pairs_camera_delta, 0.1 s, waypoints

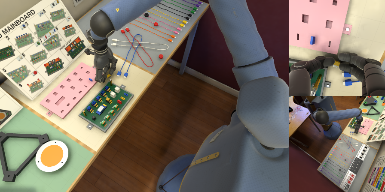R -187 -103 1073, -2 52 86, 40 -78 48, 10, tips 0 -17 158, 15 13 158, -15 17 160. Base. Camera 1618, 3 -52 -85

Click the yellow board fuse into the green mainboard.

position x=+1 y=-5 z=-10 grip=-10 thumb thumb_x=+0 thumb_y=+4 thumb_z=-2 index index_x=+0 index_y=+0 index_z=+0 middle middle_x=+0 middle_y=-4 middle_z=-1 | base forward=+0 left=+0 turn_left=-0.1
